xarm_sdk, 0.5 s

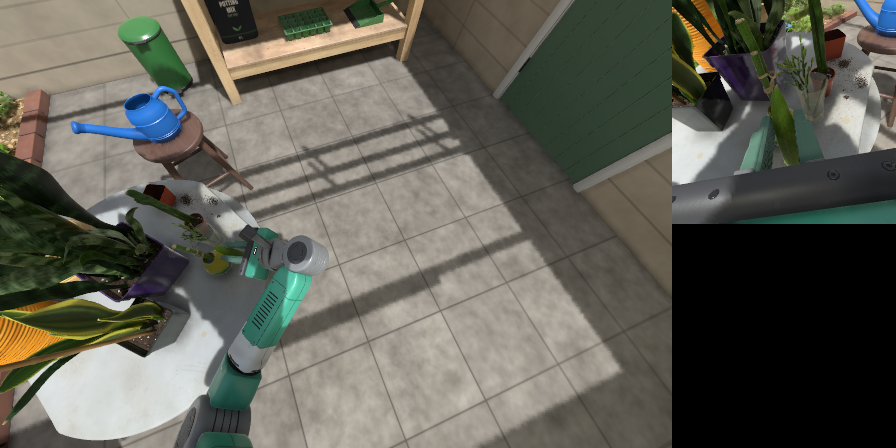R 378 271 684, 9 91 -39, 99 -10 1, 22. Camera 256 2 1222, 36 2 -93, 5 -100 0
arm.set_servo_cartesian([377.6, 271.3, 683.5, 179.2, -66.8, 84.9])
arm.set_gripper_position(173)

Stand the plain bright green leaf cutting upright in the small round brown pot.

arm.set_servo_cartesian([409.7, 287.2, 692.3, 145.4, -81.1, 132.6])
arm.set_gripper_position(154)
